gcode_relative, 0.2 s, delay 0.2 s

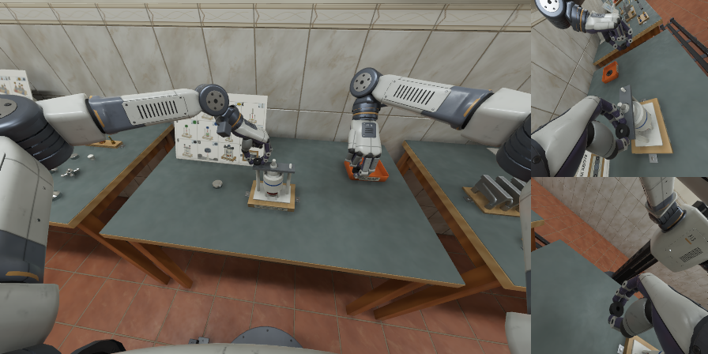R 529 -245 192, -1 -1 -100, -100 5 1, 22, tips 16 27 124, 24 63 125, 7 63 125, -10 43 56, -22 42 51. L 572 57 178, 0 1 -100, -30 95 1, 20, tips 14 -29 124, 24 -65 126, 7 -65 125, -10 -43 56, -22 -42 51. Base. Head 3 45. Camera 132 5 541, 71 4 -70, 6 -100 0

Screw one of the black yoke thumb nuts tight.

T1 G91 G1 X0.0 Y0.0 Z0.0 A0.0 B0.0 C0.0 S6.9
T2 G91 G1 X0.4 Y-0.9 Z0.7 A0.0 B0.0 C-23.6 S6.0
